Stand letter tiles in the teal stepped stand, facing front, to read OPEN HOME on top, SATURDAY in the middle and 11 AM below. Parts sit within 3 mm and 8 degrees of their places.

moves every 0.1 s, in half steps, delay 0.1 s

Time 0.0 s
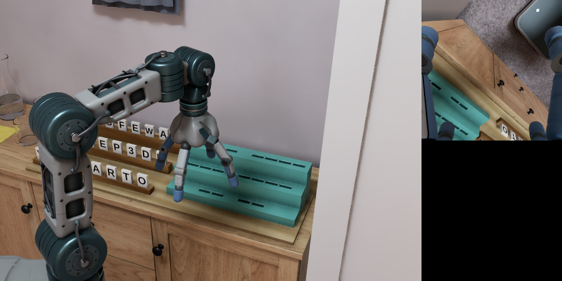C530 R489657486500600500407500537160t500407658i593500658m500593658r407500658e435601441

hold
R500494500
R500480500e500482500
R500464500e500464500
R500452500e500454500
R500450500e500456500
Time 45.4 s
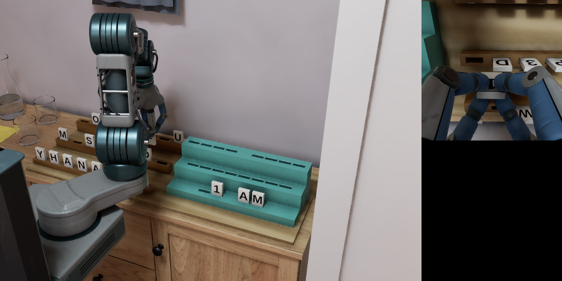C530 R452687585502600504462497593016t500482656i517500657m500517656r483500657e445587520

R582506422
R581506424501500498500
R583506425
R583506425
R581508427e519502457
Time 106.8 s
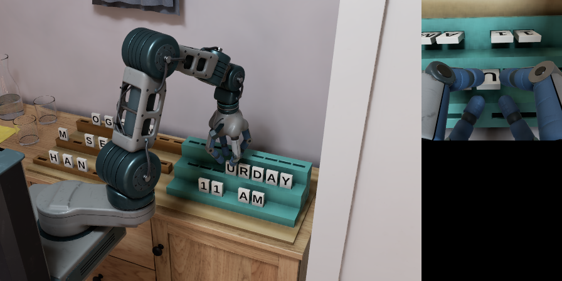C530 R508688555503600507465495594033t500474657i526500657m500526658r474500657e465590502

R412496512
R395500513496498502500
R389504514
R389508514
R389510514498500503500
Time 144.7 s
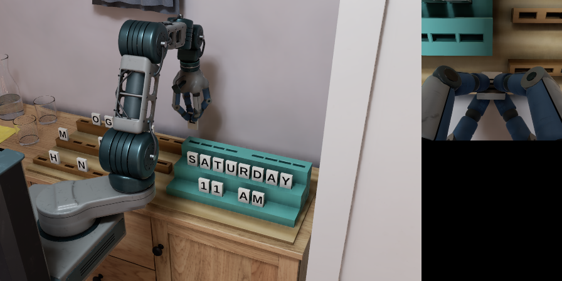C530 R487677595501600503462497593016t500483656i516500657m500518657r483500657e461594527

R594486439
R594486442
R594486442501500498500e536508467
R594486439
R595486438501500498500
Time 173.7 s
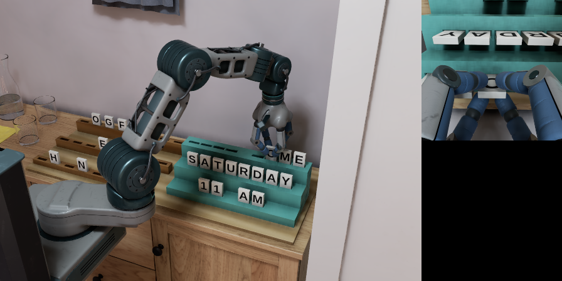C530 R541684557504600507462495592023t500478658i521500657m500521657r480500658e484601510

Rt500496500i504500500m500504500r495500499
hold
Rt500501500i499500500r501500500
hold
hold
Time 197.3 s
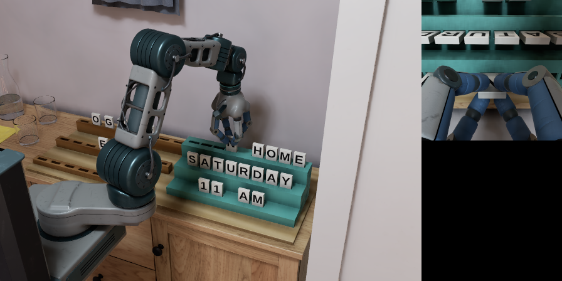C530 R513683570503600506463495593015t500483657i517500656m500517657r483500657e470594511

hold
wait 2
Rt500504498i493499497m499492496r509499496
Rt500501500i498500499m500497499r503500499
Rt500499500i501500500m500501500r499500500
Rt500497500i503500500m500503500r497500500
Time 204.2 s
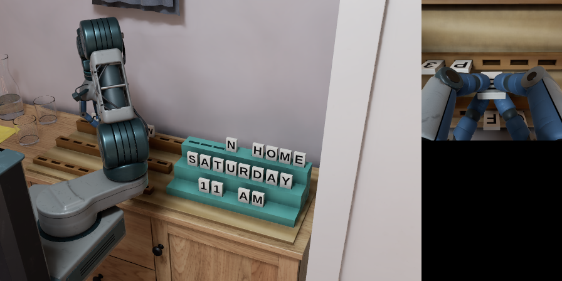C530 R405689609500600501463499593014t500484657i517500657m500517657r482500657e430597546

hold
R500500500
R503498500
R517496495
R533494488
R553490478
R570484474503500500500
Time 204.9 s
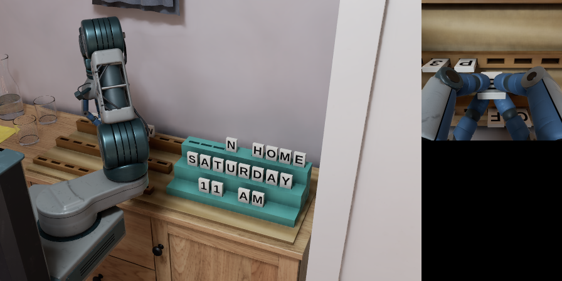C530 R410688607500600500463500593014t500484657i517500657m500517657r482500657e434595543

R586480469
R597476465501500498500
R603474464
R603474464501502498500
R604474463
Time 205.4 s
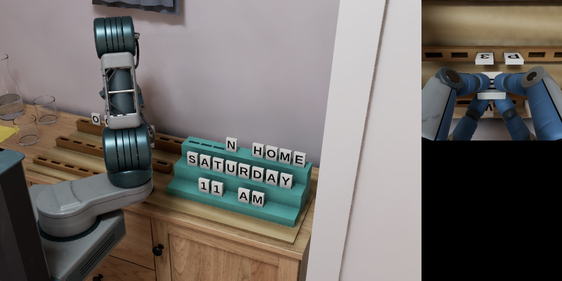C530 R434682599501600502463498593014t500484657i517500657m500517657r482500657e445591529

R602474461501500498500
R603474464e536498452
R603474464501500498500
R602476461
R600478464501500498500
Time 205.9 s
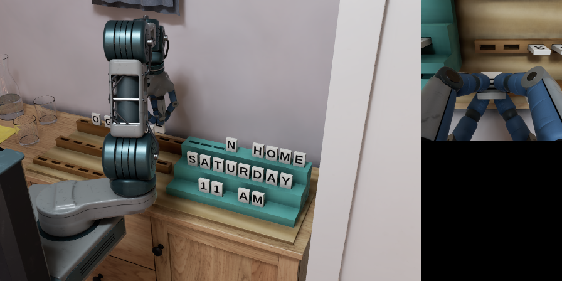C530 R462675588501600504463497593014t500484657i517500657m500517657r482500657e454590516

R601476466
R604476463501502498500
R601480463501502498500
R596482466
R582486471501500498500
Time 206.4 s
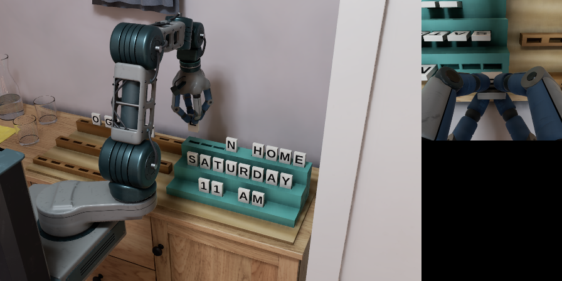C530 R489669579502600505464496593014t500484657i517500657m500517657r482500657e460590510

R567492477502500497500
R546498483
R530502488
R515502494
R506500499501502498500
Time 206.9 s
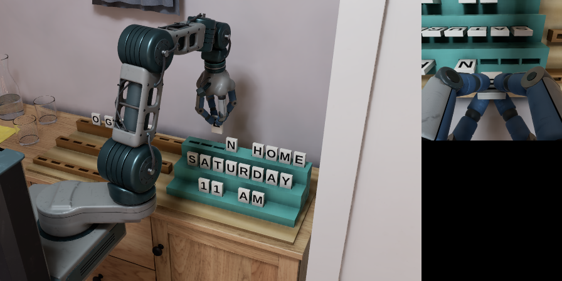C530 R502668574503600507464495593014t500484657i517500657m500517657r482500657e464591509

hold
hold
R497522500
R497542500
R499550502
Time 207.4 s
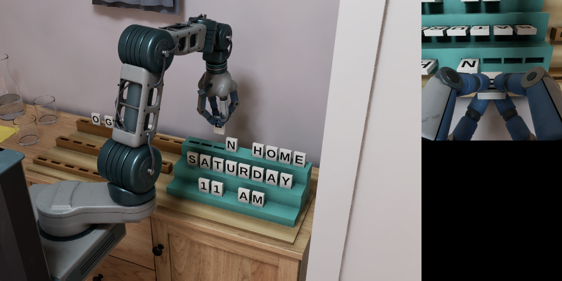C530 R503671574503600507464495593014t500484657i517500657m500517657r482500657e464591509

R499546502
R500536500
R498526499
R498520499
R500518500
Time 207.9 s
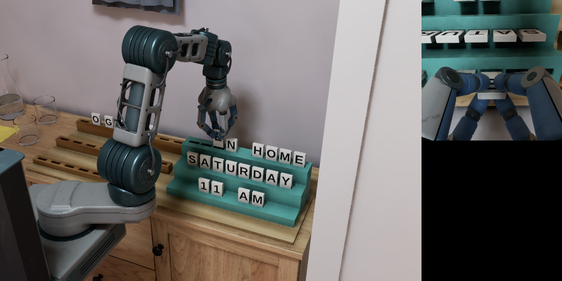C530 R502681574503600507464495593014t500484657i517500657m500517657r482500657e465592511

R500516500
R500514500
R500508500
hold
hold
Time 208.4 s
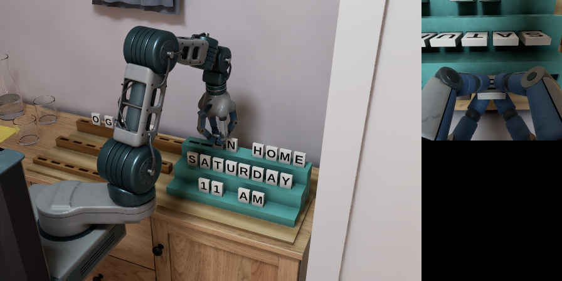C530 R502684574503600507464495593014t500484657i517500657m500517657r482500657e466593512

hold
Rt500504498i495500497m500494497r506500497
Rt500499500i499500500m500499500r499500500
Rt500498500i502500500m500502500r498500500
Rt500496500i504500500m500504500r496500500
Rt500491500i508500500m500508500r492500500
Rt500491500i509500500m500508500r491500500
Rt500494500i506500500m500505500r496500500
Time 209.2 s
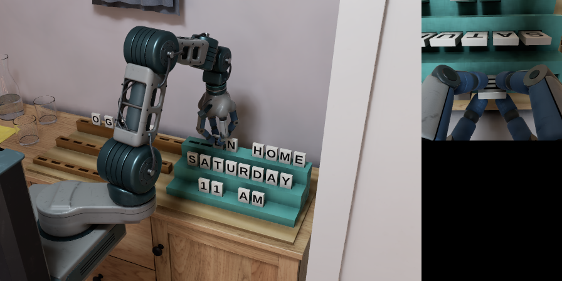C530 R502684574503600507464495593027t500477657i522500657m500523658r476500657e466593512

Rt500499500i502500500
hold
hold
R498496499
R498492499
R500488500
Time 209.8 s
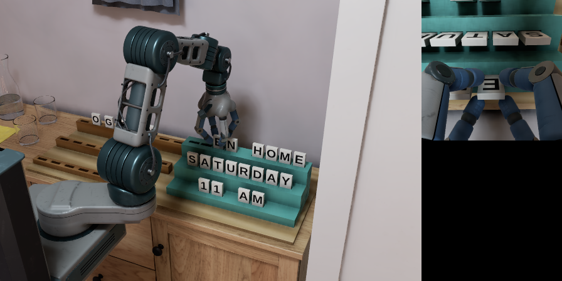C530 R502684574503600507464495593033t500474657i526500657m500526658r474500657e465592512

R501482498
R497474500e499502489
R490468503
R470474509499500502500
R441486522496498502500
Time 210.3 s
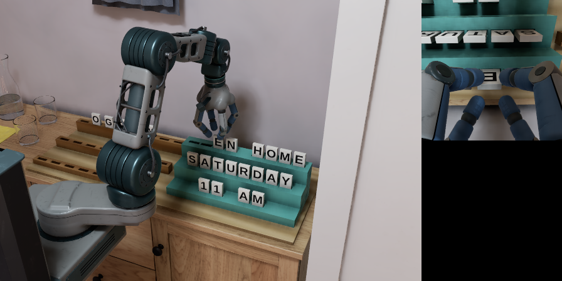C530 R500677574503600507465495593033t500474657i526500657m500526658r474500657e464592510

R417500531
R403508535
R399514534499500502500
R397516536
R396518537499500502500
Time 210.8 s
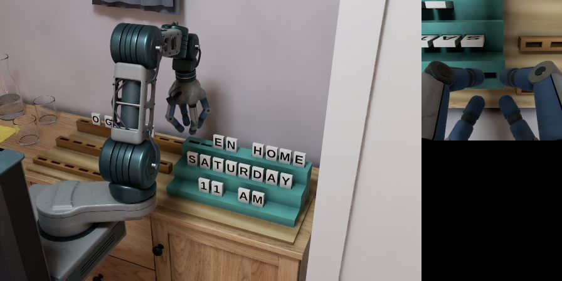C530 R475679583502600505464496593033t500474657i526500657m500526658r474500657e456590514

R397520536497500500500
R397520536
R397522536498498503500
R397522536
R399524537499500502500
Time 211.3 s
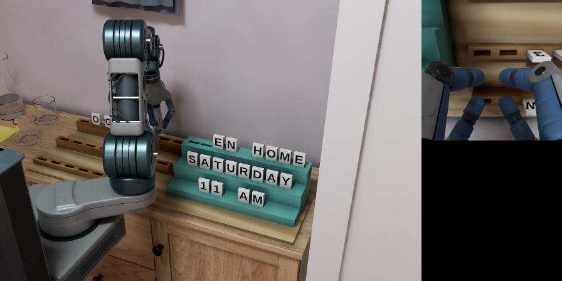C530 R447685593501600503463498593033t500474657i526500657m500526658r474500657e449591525

R400524536499500502500
R401524534
R412522530499500502500e467520545
R426518526499500502500
R448514517499500502500
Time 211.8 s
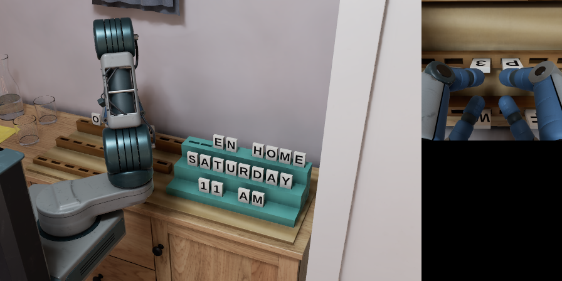C530 R423691601501600501464499593033t500474657i526500657m500526658r474500657e439595538

R463510514499498502500
R478506508
hold
hold
hold
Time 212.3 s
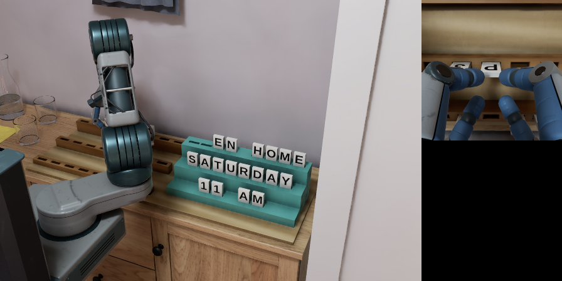C530 R418692603500600500463500593033t500474657i526500657m500526658r474500657e437596541

hold
R502520501499500502500
R502542501
R502554501
R502552501t500505500i496500500m500495500r504500500
R501540498
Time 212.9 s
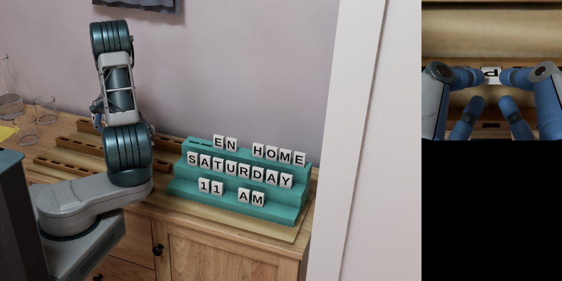C530 R418701603500600500463500593033t500474657i526500657m500526658r474500657e436599545

R501526498t500505500i496500500m500495500r504500500
R500510500t500505500i495500500m500494500r504500500
Rt500505500m500495500r504500500
R500500500t500505500i495500500m500495500r504500500
Rt500500499i495500500m500499500r504500500
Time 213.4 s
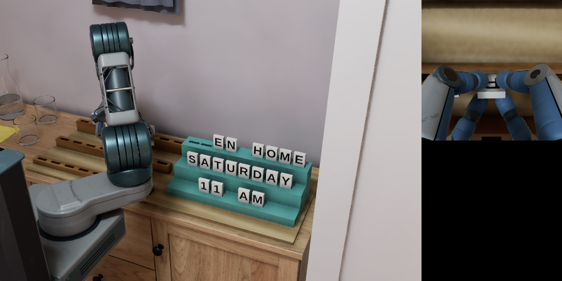C530 R418706603500600500463500593018t500482658i520500657m500519658r480500657e435600546

Rt500501500i499500500m500497499r501500500
Rt500504498i495500498m500493497r505500498
R500494500t500508497i491500495m500488494r509500495
R500484500t500509496i488500494m500486493r512500494
R500468500
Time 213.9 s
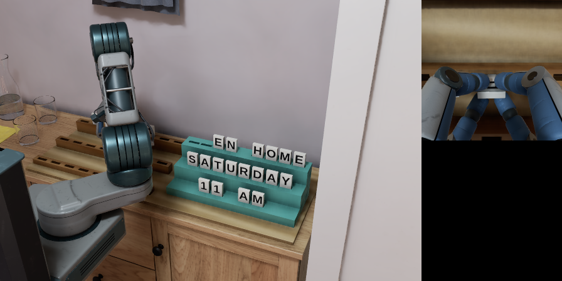C530 R418705603500600500463500593015t500483657i518500657m500517658r481500657e436599546

R500456500
R500446500
R500444500m500488494
R500452500
R500464500
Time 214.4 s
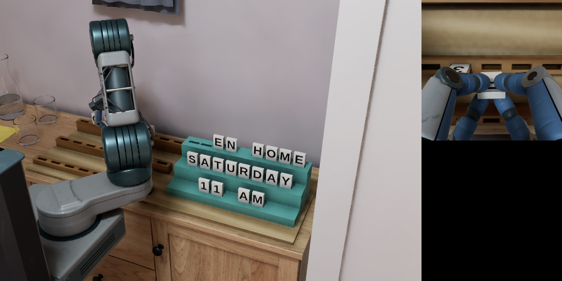C530 R418692603500600500463500593014t500484657i517500657m500517657r482500657e437595541

R500480500
hold
hold
hold
R517496495
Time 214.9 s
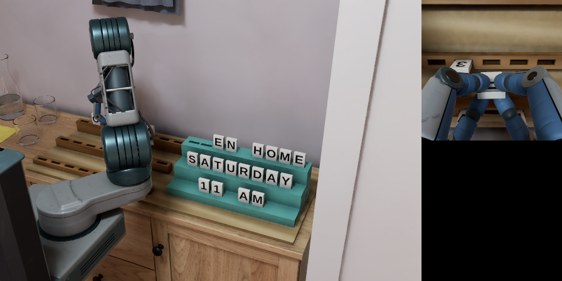C530 R418689603500600500463500593014t500484657i517500657m500517657r482500657e437595540

R534490489501502498500
R553484481503502500500
R567480477503500500500
R584474472
R597468468501502498500
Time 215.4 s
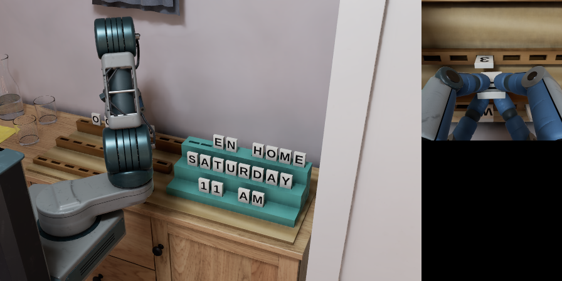C530 R433684598500600502463499593014t500484657i517500657m500517657r482500657e444592531

R601466466
R601466466501502498500
R601468466
R601468466501500498500
R601468466501500498500
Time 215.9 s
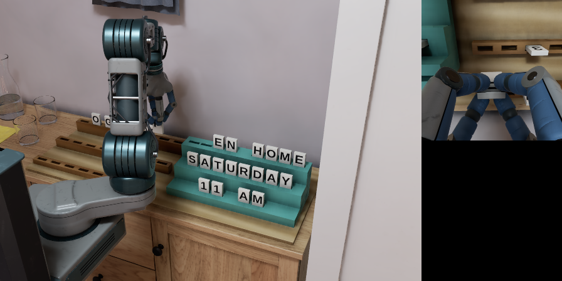C530 R460675589501600503464497593014t500484657i517500657m500517657r482500657e452589518

R601470466e527504466
R600472467501502498500
R596474466502502497500
R582480474
R566488478
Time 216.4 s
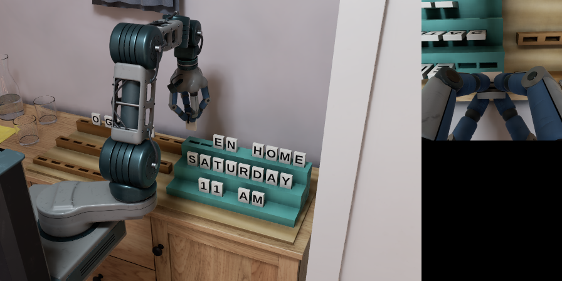C530 R486668581502600505465496594014t500484657i517500657m500517657r482500657e459590511

R548496485501502498500
R530500491
R514502496501500498500
hold
hold
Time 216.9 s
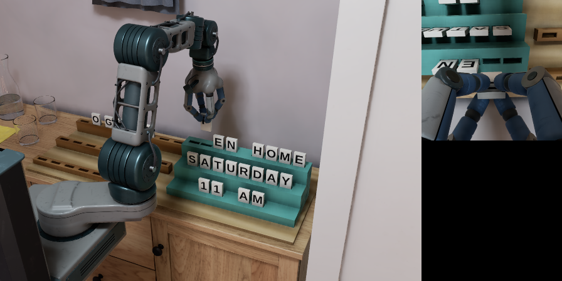C530 R493668578503600506465495594014t500484657i517500657m500517657r482500657e461590510

hold
hold
R498520499
R498542499
R500550500
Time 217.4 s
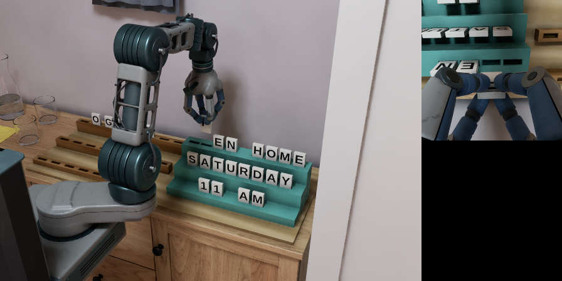C530 R493672578503600506465496594014t500484657i517500657m500517657r482500657e461591511

R500546500
R498534499
R500524500
R500520500
R500518500
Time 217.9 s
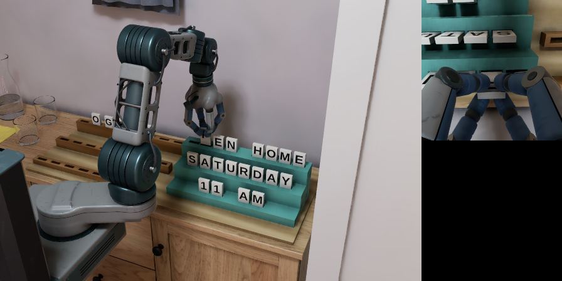C530 R493681578503600506465496594014t500484657i517500657m500517657r482500657e462592513

R500516500
R500514500
R500508500
hold
hold
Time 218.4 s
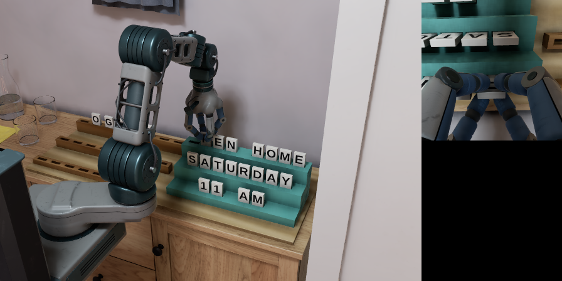C530 R493684578503600506465495594014t500484657i517500657m500517657r482500657e462592514

Rt500505497i492500495m500491496r508500496
Rt500502499i497500499m500497499r503500499
Rt500499500i501500500m500501500r499500500
Rt500497500i503500500m500503500r497500500
Rt500495500i505500500m500505500r495500500
Rt500491500i509500500m500508499r491500500
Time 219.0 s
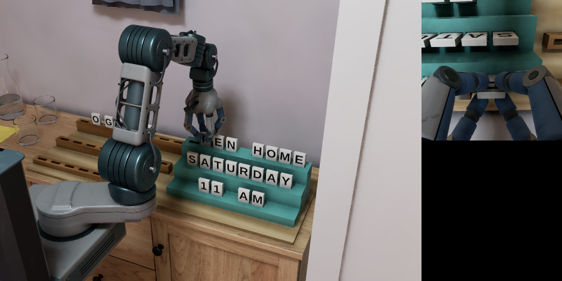C530 R493684578503600506465495594020t500481657i520500657m500520658r479500657e462592514

Rt500492500
Rt500496500i504500500m500504500r497500500
hold
Ri499500500
hold
R500496497
R500490497
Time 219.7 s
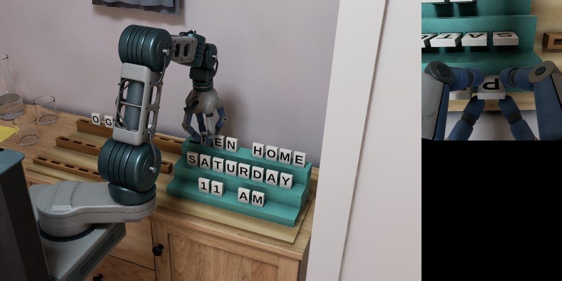C530 R493684578503600506465495594033t500474657i526500657m500526658r474500657e462592514

R498484499
R499478502
R496472505
R487468510
R462478526499500502500
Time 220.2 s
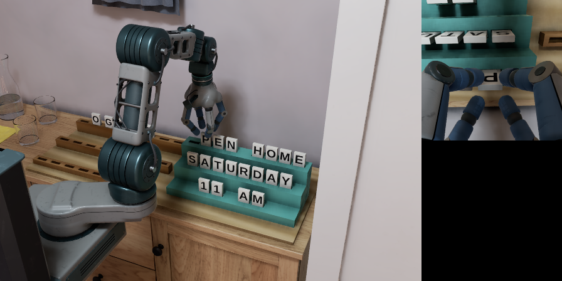C530 R492677579503600506465495594033t500474657i526500657m500526658r474500657e461591512

R438492543
R422504553
R414506560497498500500
R410508561
R410510561e479512549
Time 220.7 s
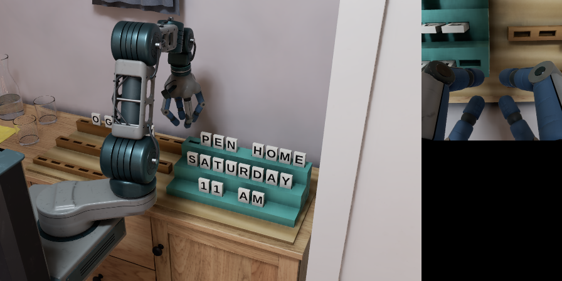C530 R471678593502600504465497593033t500474657i526500657m500526658r474500657e455591522

R413510561
R413510558
R409510563499500502500
R409512563
R413512561
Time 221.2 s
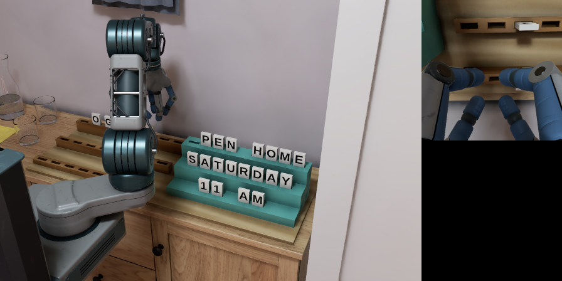C530 R448680609502600503465498594033t500474657i526500657m500526658r474500657e447595538

R413512561499498502500
R413512561
R411512560
R411512560
R411514560
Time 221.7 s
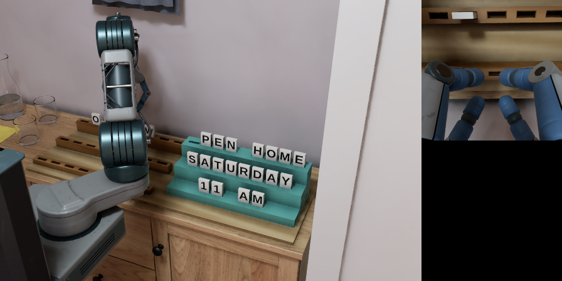C530 R424683625501600502464499593033t500474657i526500657m500526658r474500657e435601555

R412514563e447540563
R413514561499498502500
R416514558
R417514556
R429512548
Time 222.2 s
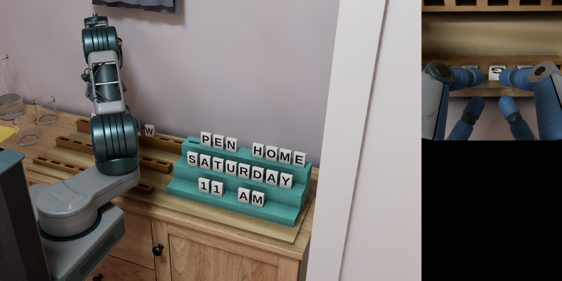C530 R401687641501600500463500593033t500474657i526500657m500526658r474500657e420612572

R445510538
R463508527499500502500
R475506519
R487502510
hold
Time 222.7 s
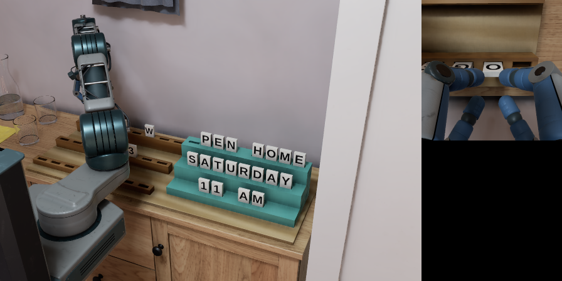C530 R391689648500600499463501593033t500474657i526500657m500526658r474500657e412618579

hold
hold
hold
hold
R501522498
R501546498
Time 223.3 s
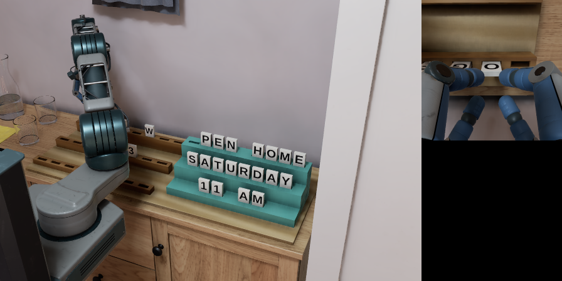C530 R391689648500600500463500593033t500474657i526500657m500526658r474500657e413618579

R498556499
R498552499t500504500i496500500m500495500r504500500
R501540498
R503526500t500504500i496500500m500495500r504500500
R500512500t500504500i495500500m500495500r504500500
